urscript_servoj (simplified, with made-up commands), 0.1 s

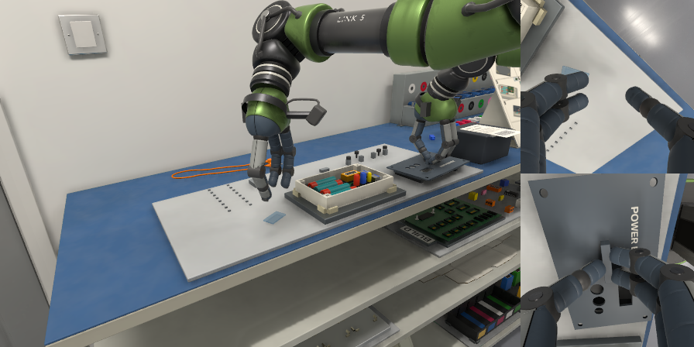R joints -26 -20 102 -16 -48 -153, 355 -111 46, -6 -1 -100, -99 -10 6, 3, tips 0 -10 144, 12 10 146, -12 10 146. L joints 13 -15 108 -38 -107 -73, 315 342 104, 0 0 -100, -60 80 0, 35, tips 0 26 146, 12 -26 146, -12 -25 147. Torso joints 799. Base. Camera -104 566 308, 84 -41 -36, -46 -89 -7
right: servoj([-0.4473, -0.3523, 1.7876, -0.2765, -0.8415, -2.6752])
right: rq_move(250)
right: set_thumb([0.000, -0.010, 0.144])
right: set_index([0.012, 0.010, 0.146])
right: set_middle([-0.012, 0.010, 0.146])
left: servoj([0.2292, -0.2595, 1.8783, -0.6647, -1.8662, -1.2801])
left: rq_move(185)
left: set_thumb([0.000, 0.026, 0.146])
left: set_index([0.012, -0.026, 0.146])
left: set_middle([-0.012, -0.025, 0.147])
set_torso([0.799])
set_base([0.000, 0.000, 0.0000])

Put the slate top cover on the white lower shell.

right: servoj([-0.4482, -0.3627, 1.8414, -0.2675, -0.8830, -2.6892])
right: rq_move(255)
right: set_thumb([0.000, 0.003, 0.138])
right: set_index([0.012, 0.000, 0.142])
right: set_middle([-0.012, 0.000, 0.142])
left: set_thumb([0.000, 0.026, 0.145])
left: set_middle([-0.012, -0.026, 0.147])
set_base([0.000, 0.000, 0.0003])
